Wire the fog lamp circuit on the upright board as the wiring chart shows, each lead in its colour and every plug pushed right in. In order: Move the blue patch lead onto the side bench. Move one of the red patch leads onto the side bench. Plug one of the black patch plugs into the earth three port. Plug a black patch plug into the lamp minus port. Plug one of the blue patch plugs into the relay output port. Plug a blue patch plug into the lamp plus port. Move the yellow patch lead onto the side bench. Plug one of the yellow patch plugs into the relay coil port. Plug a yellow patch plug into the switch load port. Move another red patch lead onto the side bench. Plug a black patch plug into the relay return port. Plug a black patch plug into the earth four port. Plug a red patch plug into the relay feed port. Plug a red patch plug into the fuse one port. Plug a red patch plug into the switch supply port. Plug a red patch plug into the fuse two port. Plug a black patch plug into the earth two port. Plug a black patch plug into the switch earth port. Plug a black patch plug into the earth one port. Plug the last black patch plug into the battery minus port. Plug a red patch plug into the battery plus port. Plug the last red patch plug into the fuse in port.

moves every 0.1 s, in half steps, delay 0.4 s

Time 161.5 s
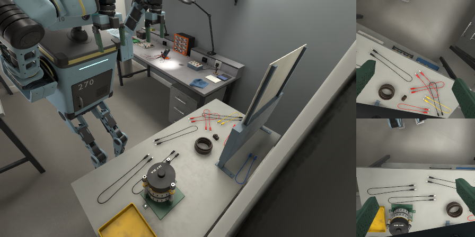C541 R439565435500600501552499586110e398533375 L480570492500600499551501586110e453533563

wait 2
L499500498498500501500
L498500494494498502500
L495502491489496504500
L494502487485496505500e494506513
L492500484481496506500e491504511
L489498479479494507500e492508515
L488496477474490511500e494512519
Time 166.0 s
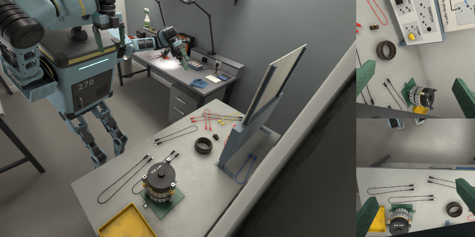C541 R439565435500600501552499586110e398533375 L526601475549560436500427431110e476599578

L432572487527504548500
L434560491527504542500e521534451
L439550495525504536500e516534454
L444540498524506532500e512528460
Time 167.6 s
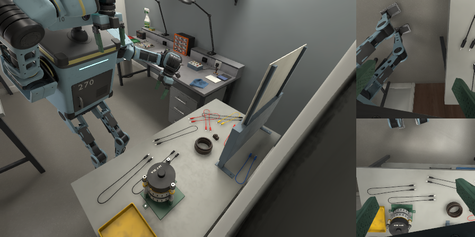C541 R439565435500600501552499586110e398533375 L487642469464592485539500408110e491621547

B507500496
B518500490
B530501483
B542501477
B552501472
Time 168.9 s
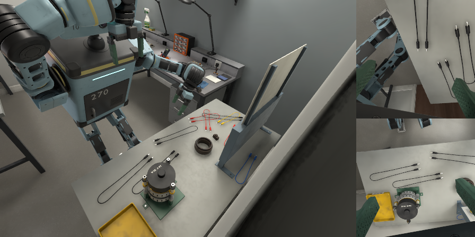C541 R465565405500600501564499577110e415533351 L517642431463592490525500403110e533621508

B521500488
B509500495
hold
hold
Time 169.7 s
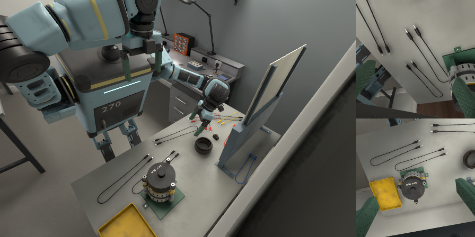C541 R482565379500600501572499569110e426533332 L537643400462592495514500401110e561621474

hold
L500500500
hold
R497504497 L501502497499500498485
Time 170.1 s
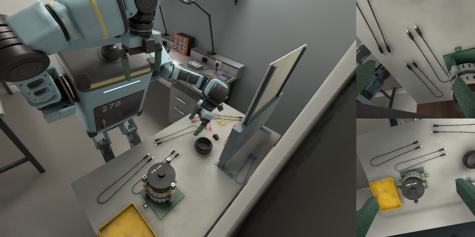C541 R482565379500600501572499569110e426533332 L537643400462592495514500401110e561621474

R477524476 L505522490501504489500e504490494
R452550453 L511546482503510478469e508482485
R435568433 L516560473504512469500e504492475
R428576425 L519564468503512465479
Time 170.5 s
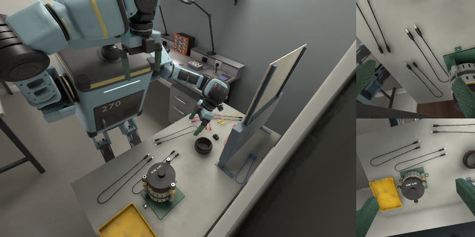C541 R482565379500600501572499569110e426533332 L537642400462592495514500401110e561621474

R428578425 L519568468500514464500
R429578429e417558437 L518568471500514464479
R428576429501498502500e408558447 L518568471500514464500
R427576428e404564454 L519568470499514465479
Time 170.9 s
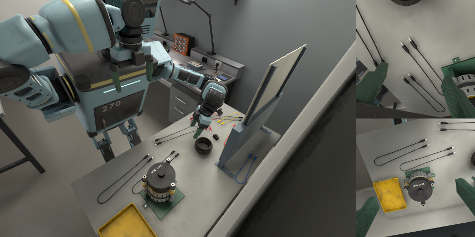C541 R473574371501600501572499569110e417538321 L539651397475597498508500400077e562619471

R429576427 L521568468498512463500
R429576429 L526566466497510465493
R429576427 L547552452497504472500
R429578427e389576497 L570534438497496480500
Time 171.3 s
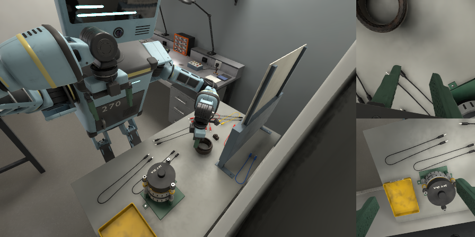C541 R458591355501600501572499569110e399551307 L543666390501600500497500400042e560624464

R429578429e387574511 L583520432497490486500
R429576429e389572523 L586516431499488490500
R429578429e395568533 L584528438499492490500
R431580433e398558547 L581538445498500488500
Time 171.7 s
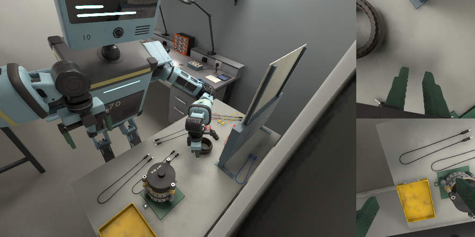C541 R442608339500600501572499569110e377568300 L550679382525597498490500400022e558628457

R428588450499500498500 L574552462497508486500
R428592467 L569550474496512482500
R426598481 L553536488498508482500
R427602489 L536514494497504484500
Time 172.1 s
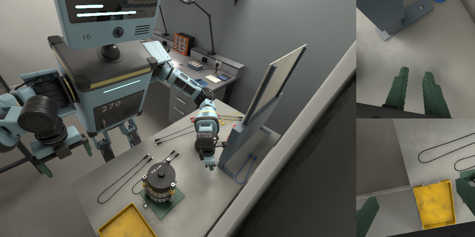C541 R426626323500600501572500569110e353584305 L568684367534594500497501400022e555628444

R427602491 L518502498497502491500
R425602491 L506500500499500496500
R426602493e452508565
R424600500e463504559 Le502496499
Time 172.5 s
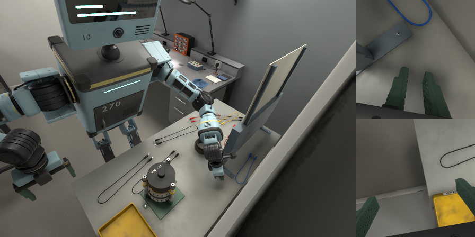C541 R410646315500600501572499569110e333595319 L582695361545589497491501400022e552630439

R423592522499500498500e466498562
R421582546e469482563
R420576563e478458548
R420572569e493442522
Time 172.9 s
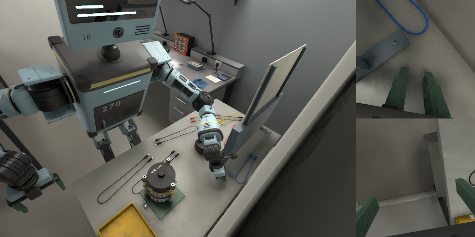C541 R393669313500600500572500569110e321597333 L584695361549587495490500401022e552630439

R423570572e505442496
R426570576500502500500e509464484
R433570576e504498492
R440566573e496520506
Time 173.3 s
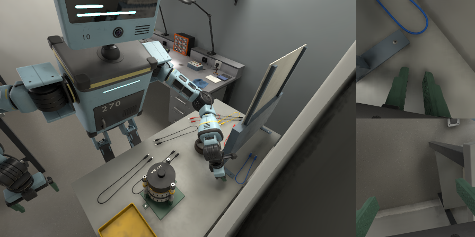C541 R376688321500600500572500570110e315593345 L584695361549587495490500401022e552630439

R453556562e499522496
R465540546503500501500e514514468
R481520523e518506465
R494506506e509500482
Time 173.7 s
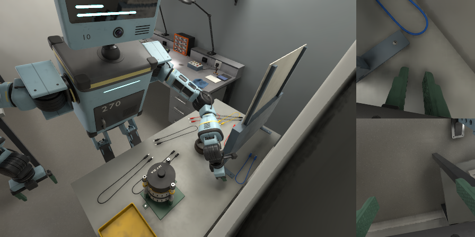C541 R360703337500600500572500569110e316586344 L584695361549587495490500401022e552629439

hold
hold
hold
hold
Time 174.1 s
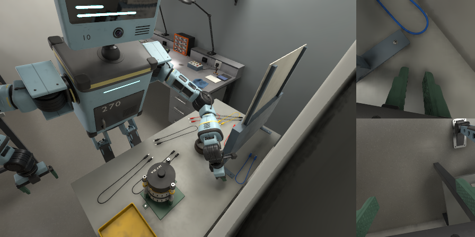C541 R352713348500600501572500569110e317589340 L584695361549587495490500401022e552630439

R500500500 L513500496499500492500
L527500491499500485500
L532500489498500482500
L533498491498500482500
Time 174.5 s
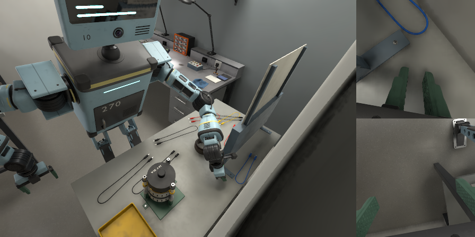C541 R352713347500600501572500569110e318589340 L584695361549587495490500401022e553630439

L532498494497500480500
L532498494497500480500
L530500496497500480500
L528498497497500480500
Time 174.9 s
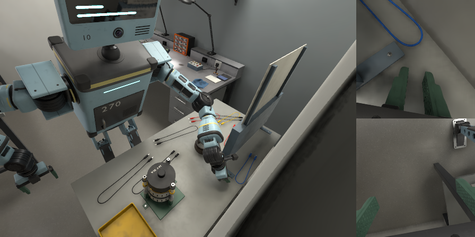C541 R352713348500600501572500569110e318589340 L590695359558581494490500401022e552630437

L527500497499500479500
L525500498497500480500
L523500499498500482500
L521500499499500484500
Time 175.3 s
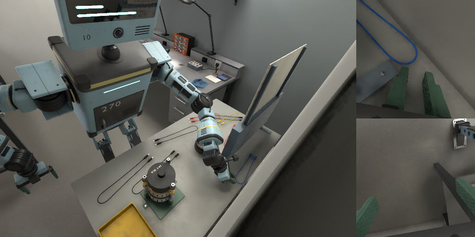C541 R352713347500600501572500569110e318589340 L596694358569572493490500400022e550631435

L516500499499500485500
L513500500500500487500
L510498499498500488500
L510498499499500490500
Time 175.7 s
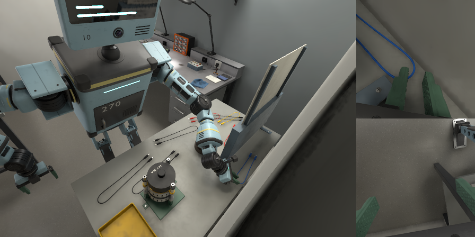C541 R352713348500600501572500569110e318589340 L602694357579561492490500401022e549632433

hold
L502500499
hold
hold
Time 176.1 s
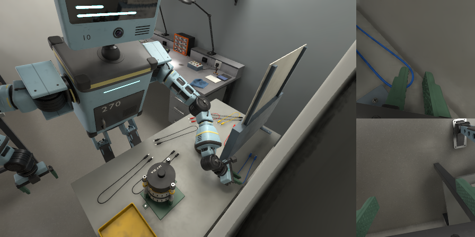C541 R352713347500600501572500569110e318589340 L605694357584553492490500400022e547633432

L500502500500500500505
L499504503
L499508504498500501500
L499510504
L501510502
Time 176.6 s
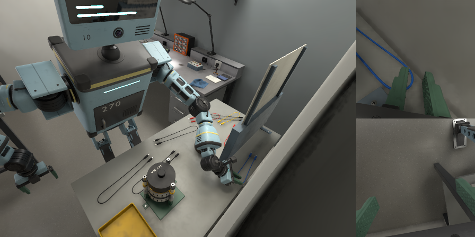C541 R352713348500600501572500569110e318589340 L605694357585552492490500401022e547634431

L500510500
L500510500
L500508500
L500508500
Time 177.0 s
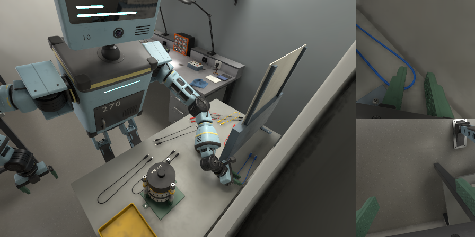C541 R352713348500600501572500569110e318589340 L605696358585552491490499401027e547634432

L500510500
L500510500
L500508500
L500508500
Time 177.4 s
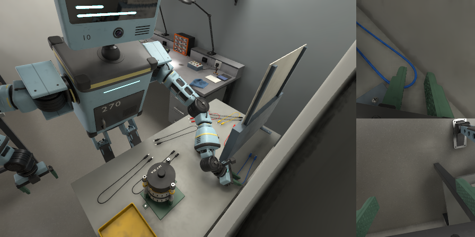C541 R352713347500600501572500569110e318589340 L605698358585552491490499400027e546635431

L500510500
L500512500
L500500500
hold
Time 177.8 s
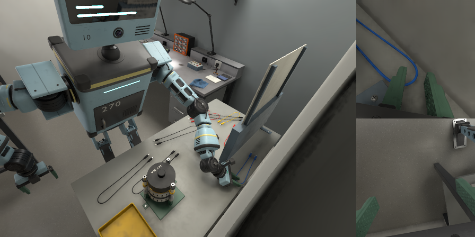C541 R352713347500600501572500569110e318589340 L605700358585552491490499401027e545636430

hold
hold
hold
hold
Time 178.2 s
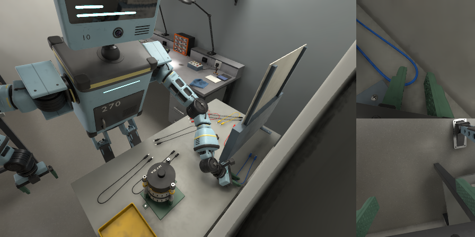C541 R352713348500600501572500569110e318589340 L605700358585552491490500401027e544636430

L500500500500500500473
hold
hold
hold
hold
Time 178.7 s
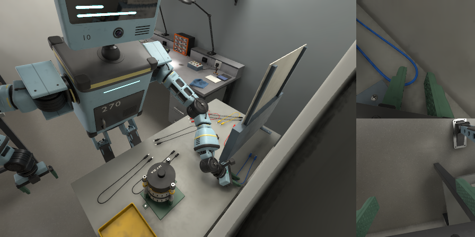C541 R352713348500600501572500569110e318589340 L605700358585552491490499401027e545636430

hold
hold
hold
L496494499501500504500
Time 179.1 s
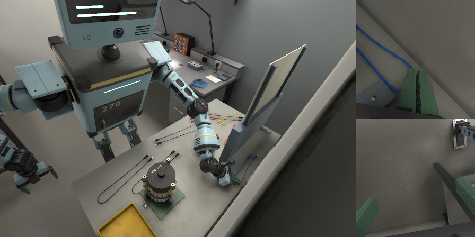C541 R352713348500600501572500569110e318589340 L605700358585552491490500401003e545636430

L490490501501500508500
L485488501502498512500
L481488500501500516500
L475486500503500520500
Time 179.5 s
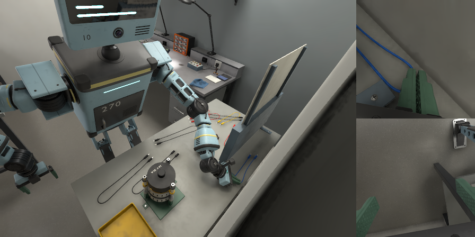C541 R352713348500600501572500569110e318589340 L605700358585553491490500401003e545636430

L469488502504500524500
L464488500503500528500
L461490503502500531500
L457494504502500531500
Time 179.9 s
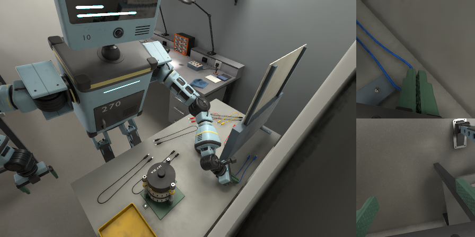C541 R352713347500600501572500569110e318589340 L601697358579561492490500400003e547634432

L455498505504500530500
L453498503504500530500
L450494502503500528500
L451484504502500525500
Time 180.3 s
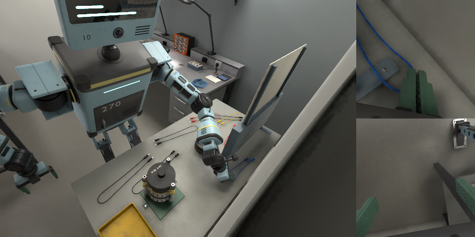C541 R352713347500600501572500569110e318589340 L593695358564577493490500400003e550631435

L454472503502500518500
L462458500502498512500
L468446498501498508500
L475434496
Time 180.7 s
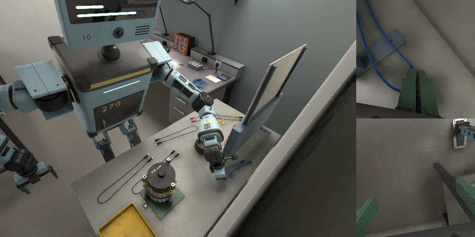C541 R352713347500600501572500569110e318589340 L582693359546589496490500401003e552630437

L482428496502498499500
L490420495
L497414492499496498500
L504410492500494500500
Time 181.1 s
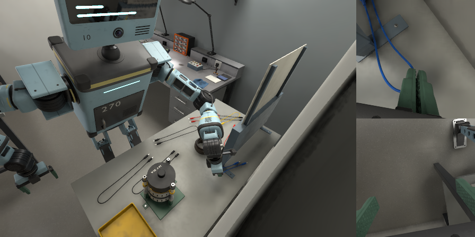C541 R352713347500600501572500569110e318589340 L575683359539592496491500400003e553628438

L506412494501494502500
L509414497501496504500e509452489
L509416501500496506500
L503420509501498508500
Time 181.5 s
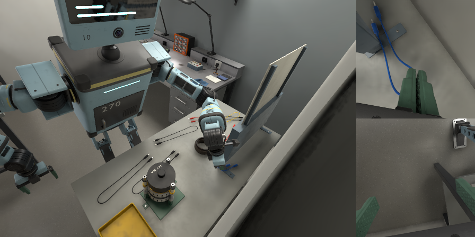C541 R352713347500600501572500569110e318589340 L573665358540592497493500400003e555621437

L495430516501500508500e511458507
L487438523500502506500e517448518
L482446527500502506500e517446526
L479460530502504506500e515452526
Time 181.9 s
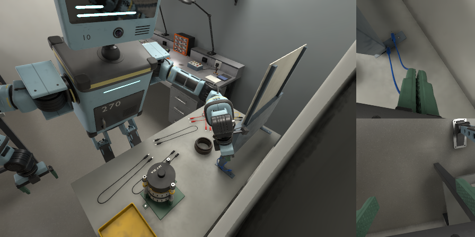C541 R352713347500600501572500569110e318589340 L575646357536593499496500400003e557612434

L476468529502506506500e512460530
L477478527e510468528
L480482522499504503500e508470525
L485492518501504502500e506478519
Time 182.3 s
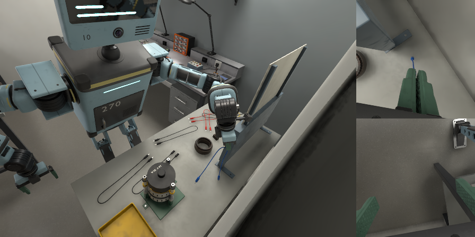C541 R352713347500600501572500569110e318589340 L572634363532595498495500400003e560602437

L489494512501502502500e503484516
hold
hold
L500502500
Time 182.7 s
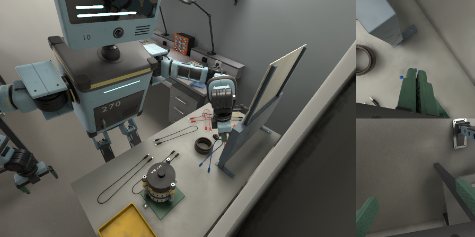C541 R352713348500600501572500569110e318589340 L567629368530595498491500400003e563594443

hold
hold
hold
hold
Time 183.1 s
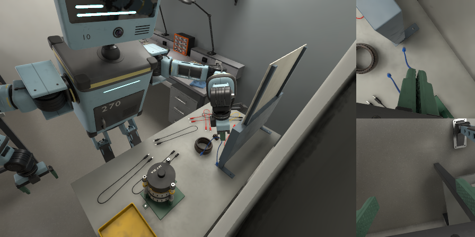C541 R352713347500600501572500569110e318589340 L566629369529596498491500400003e563592445

hold
hold
hold
hold
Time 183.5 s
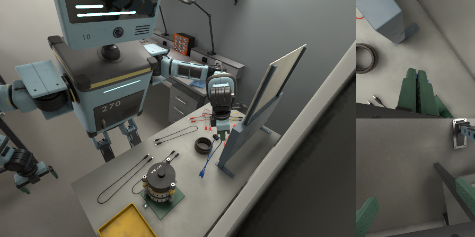C541 R352713347500600501572500569110e318589340 L566629369529596498491501400003e563592445

hold
hold
hold
hold
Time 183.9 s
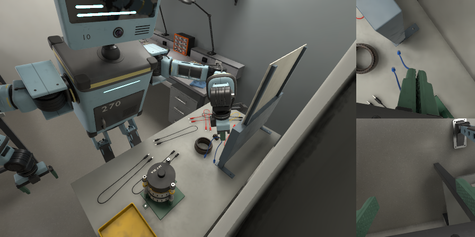C541 R352713348500600501572500569110e318589340 L566629369529596498491501400003e563592445

hold
hold
hold
hold
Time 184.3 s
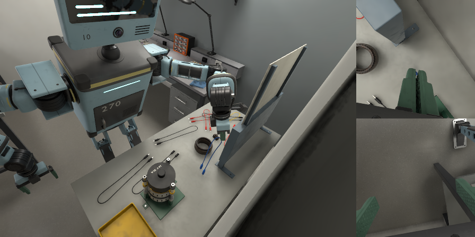C541 R352713348500600501572500569110e318589340 L566629369529596498491500400003e563592445

hold
hold
hold
hold
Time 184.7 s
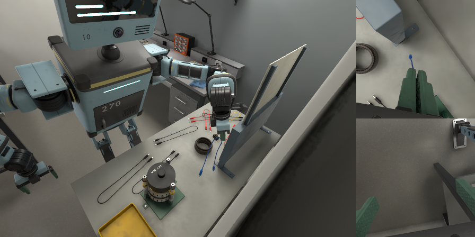C541 R352713347500600501572500569110e318589340 L566629369529596498491501400003e563592445

hold
hold
hold
hold
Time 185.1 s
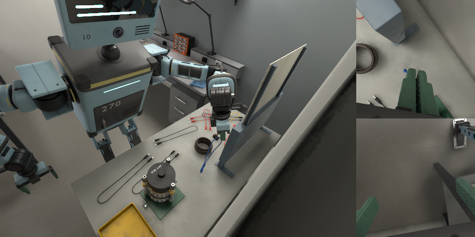C541 R352713347500600501572500569110e318589340 L566629369529596498491501400003e563592445

hold
hold
hold
hold
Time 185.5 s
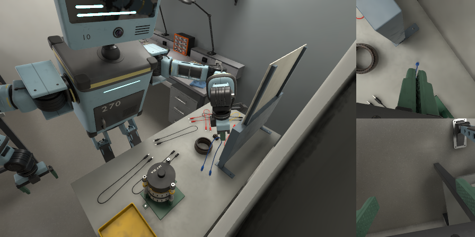C541 R352713348500600501572500569110e318589340 L566629369529596498491501400003e563592445

hold
hold
hold
hold
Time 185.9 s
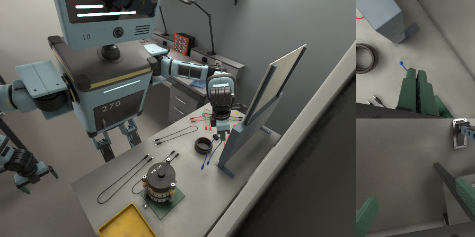C541 R352713348500600501572500569110e318589340 L566629369529596498491501400003e563592445

hold
hold
hold
hold
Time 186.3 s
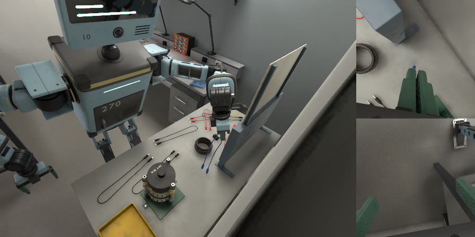C541 R352713347500600501572500569110e318589340 L566629369529596498491501400003e563592445

hold
hold
hold
hold
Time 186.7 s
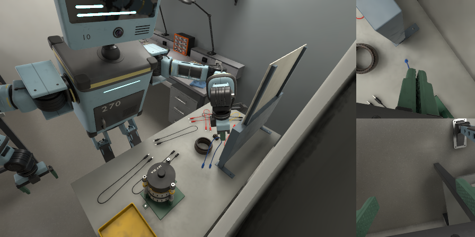C541 R352713348500600501572500569110e318589340 L566629369529596498491501400003e563592445

hold
hold
hold
hold
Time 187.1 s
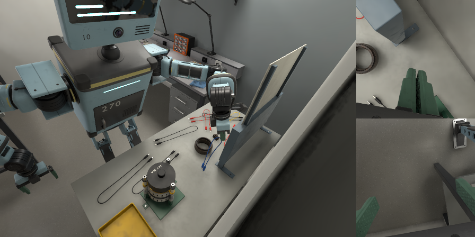C541 R352713348500600501572500569110e318589340 L566629369529596498491501400003e563592445

hold
hold
hold
hold
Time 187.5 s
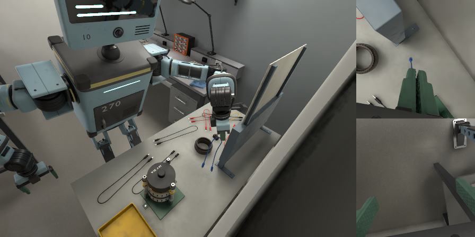C541 R352713347500600501572500569110e318589340 L566629369529596498491501400003e563592445

hold
hold
hold
hold
